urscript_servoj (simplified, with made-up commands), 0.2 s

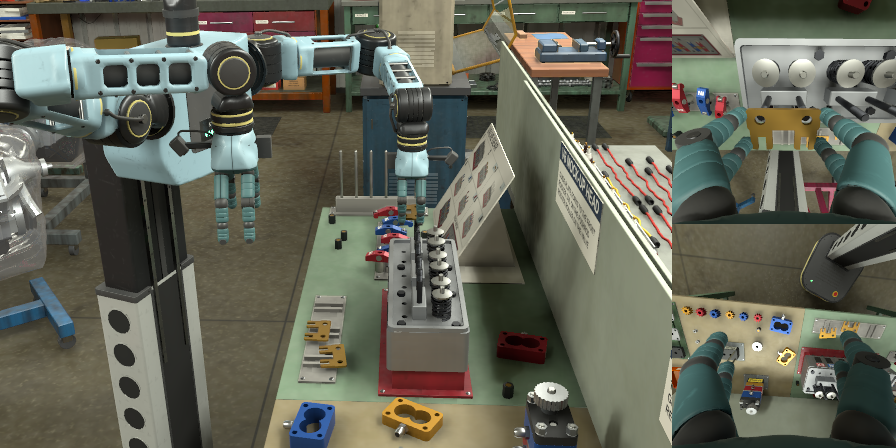R joints 1 112 15 133 -63 87 109, 330 -290 399, 0 0 -100, -44 90 0, 112, tips 19 -66 131, 19 66 131, -19 66 131, -19 -66 131. L joints 89 54 -98 113 -94 82 -10, 432 195 238, 0 0 -100, 34 -94 0, 71, tips 19 43 131, 19 -44 131, -19 -42 131, -19 41 131. Torso joints 846. Base. Camera 896 -1171 831, -39 83 -40, 91 41 -2
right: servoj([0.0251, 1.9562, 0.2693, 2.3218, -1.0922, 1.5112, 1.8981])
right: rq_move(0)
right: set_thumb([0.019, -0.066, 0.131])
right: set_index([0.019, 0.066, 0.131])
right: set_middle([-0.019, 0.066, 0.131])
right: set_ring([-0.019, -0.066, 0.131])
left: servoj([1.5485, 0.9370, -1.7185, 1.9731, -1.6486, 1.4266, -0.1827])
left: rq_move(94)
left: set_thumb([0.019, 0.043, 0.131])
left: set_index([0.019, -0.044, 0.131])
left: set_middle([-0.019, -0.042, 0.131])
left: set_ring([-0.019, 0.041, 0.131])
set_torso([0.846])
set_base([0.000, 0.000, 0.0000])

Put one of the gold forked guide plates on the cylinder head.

right: servoj([0.0220, 1.9513, 0.2630, 2.3269, -1.1025, 1.5059, 1.9010])
left: servoj([1.4968, 0.9230, -1.7500, 1.9512, -1.7043, 1.3686, -0.1790])
left: rq_move(128)
left: set_thumb([0.019, 0.034, 0.131])
left: set_index([0.019, -0.030, 0.130])
left: set_middle([-0.019, -0.029, 0.130])
left: set_ring([-0.019, 0.027, 0.130])
set_torso([0.849])
set_base([0.000, 0.000, -0.0001])
